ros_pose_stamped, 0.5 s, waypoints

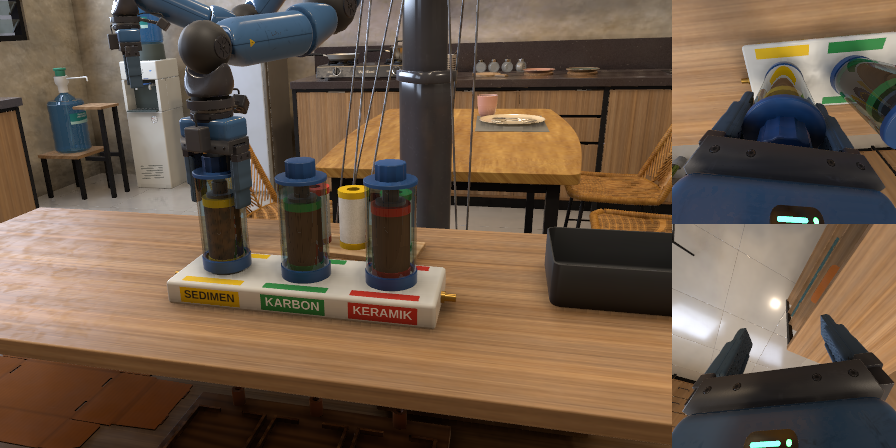R 621 -149 294, 0 0 -100, 0 100 0, 94. L 566 527 161, 0 0 -100, -59 80 0, 78. Base. Camera 733 1419 409, -35 -88 -32, -92 39 -4
right_pose: {position: {x: 0.6207, y: -0.1491, z: 0.2936}, orientation: {x: 0.000, y: -1.000, z: 0.000, w: 0.000}}
right_gripper: {position: 0.0940}
left_pose: {position: {x: 0.5656, y: 0.5267, z: 0.1612}, orientation: {x: 0.313, y: -0.950, z: 0.002, w: 0.001}}
left_gripper: {position: 0.0785}
base: {forward: 0.0000, left: 0.0000, turn_left: 0.000}

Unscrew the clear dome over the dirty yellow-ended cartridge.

right_pose: {position: {x: 0.6204, y: -0.1496, z: 0.2937}, orientation: {x: 0.000, y: -1.000, z: 0.000, w: 0.000}}
left_pose: {position: {x: 0.5652, y: 0.5260, z: 0.1619}, orientation: {x: 0.749, y: -0.663, z: 0.002, w: 0.000}}
left_gripper: {position: 0.0686}
base: {forward: 0.0000, left: -0.0001, turn_left: 0.000}
